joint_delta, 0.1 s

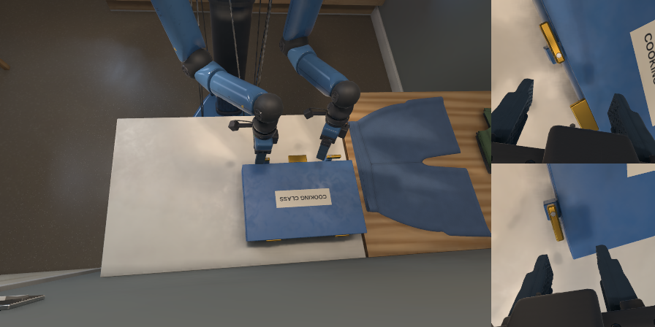R joints -40 18 99 -7 -109 -52, 465 70 174, 18 0 -98, 98 -2 18, 50. L joints 17 -6 123 4 -97 42, 442 310 154, 34 4 -94, 80 -54 27, 84. Torso joints 733. Base. Camera 751 -47 947, -31 9 -95, 6 100 7

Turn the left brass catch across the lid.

R495503490505504503500 L512525481497467557500 B500500500
